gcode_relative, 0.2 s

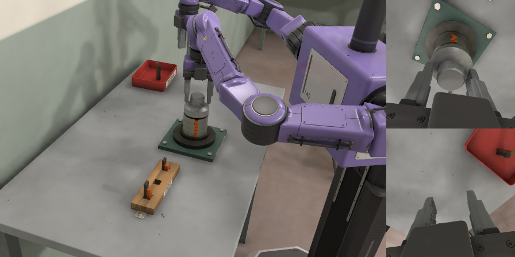R 395 -463 186, 0 1 -100, 35 -94 -1, 50. L 414 -164 152, 0 0 -100, 97 -22 0, 53. Base. Camera 674 861 722, -20 -82 -54, -98 19 7

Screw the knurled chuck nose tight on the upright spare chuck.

T2 G91 G1 X0.3 Y0.2 Z-0.1 A0.0 B0.0 C22.2 S53.2
